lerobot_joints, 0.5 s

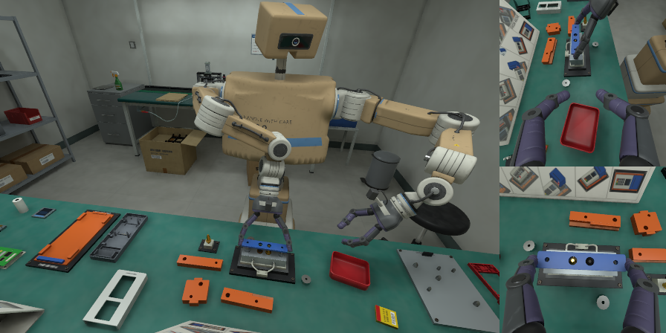R joints 97 -17 -114 90 -75 -28 -71, 429 3 90, 58 0 -82, 0 -100 0, 126, tips 0 -77 145, 0 71 146. L joints 90 57 -96 94 -52 33 136, 412 226 159, 0 -71 -70, -100 0 0, 40, tips 0 29 146, 0 -28 147. Torso joints 506. Base. Camera 903 9 641, -85 -10 -51, -14 99 3
{"right_j1.pos": 96.9, "right_j2.pos": -16.9, "right_j3.pos": -113.9, "right_j4.pos": 89.6, "right_j5.pos": -75.1, "right_j6.pos": -28.1, "right_j7.pos": -71.3, "right_grip.pos": 100, "right_thumb_x.pos": 0.0, "right_thumb_y.pos": -76.8, "right_thumb_z.pos": 144.6, "right_index_x.pos": 0.0, "right_index_y.pos": 70.7, "right_index_z.pos": 145.7, "left_j1.pos": 90.2, "left_j2.pos": 57.3, "left_j3.pos": -96.3, "left_j4.pos": 94.5, "left_j5.pos": -52.0, "left_j6.pos": 33.3, "left_j7.pos": 136.4, "left_grip.pos": 32, "left_thumb_x.pos": 0.0, "left_thumb_y.pos": 28.9, "left_thumb_z.pos": 145.6, "left_index_x.pos": 0.0, "left_index_y.pos": -28.1, "left_index_z.pos": 146.6, "t1.pos": 505.7, "forward.pos": 0.0, "left.pos": 0.0, "turn_left.pos": 0.0}

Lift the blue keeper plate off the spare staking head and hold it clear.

{"right_j1.pos": 98.5, "right_j2.pos": -16.5, "right_j3.pos": -112.5, "right_j4.pos": 90.6, "right_j5.pos": -76.3, "right_j6.pos": -26.8, "right_j7.pos": -70.9, "right_grip.pos": 92, "right_thumb_x.pos": 0.0, "right_thumb_y.pos": -55.5, "right_thumb_z.pos": 150.9, "right_index_x.pos": 0.0, "right_index_y.pos": 39.4, "right_index_z.pos": 150.1, "left_j1.pos": 90.2, "left_j2.pos": 57.2, "left_j3.pos": -96.3, "left_j4.pos": 94.4, "left_j5.pos": -51.9, "left_j6.pos": 33.3, "left_j7.pos": 136.4, "left_grip.pos": 32, "left_thumb_x.pos": 0.0, "left_thumb_y.pos": 29.4, "left_thumb_z.pos": 145.6, "left_index_x.pos": 0.0, "left_index_y.pos": -28.2, "left_index_z.pos": 146.5, "t1.pos": 506.1, "forward.pos": 0.0, "left.pos": 0.0, "turn_left.pos": 0.0}
